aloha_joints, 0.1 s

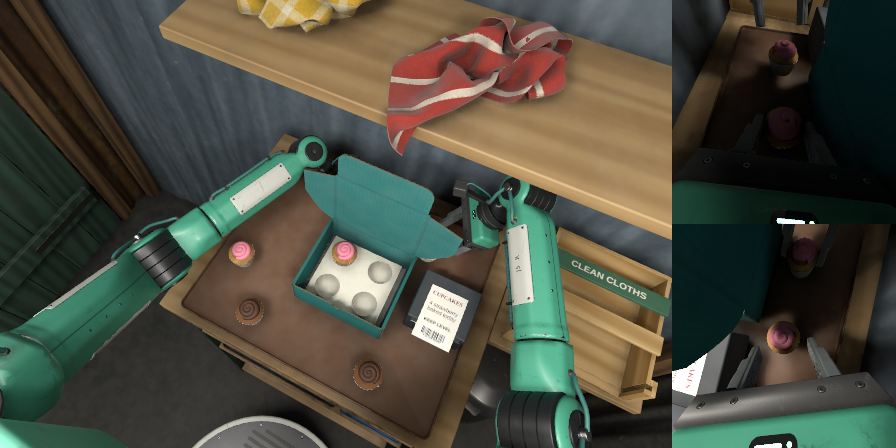R joints 64 14 -52 49 -102 94 -89, 738 -108 90, -19 42 -89, 91 42 1, 63. L joints 48 14 -36 54 88 -79 100, 721 63 39, -5 -81 -59, -100 7 0, 53. Torso joints 718. Base. Camera 266 -96 901, 42 22 -88, 50 -87 1
[0.844, 0.249, -0.631, 0.939, 1.534, -1.380, 1.741, 0.48, 1.126, 0.251, -0.905, 0.857, -1.777, 1.638, -1.547, 0.57, 0.718, 0.000, 0.000, 0.000]

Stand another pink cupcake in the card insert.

[0.846, 0.250, -0.631, 0.948, 1.533, -1.383, 1.751, 0.47, 1.126, 0.251, -0.905, 0.858, -1.777, 1.638, -1.547, 0.57, 0.718, 0.000, 0.000, 0.000]
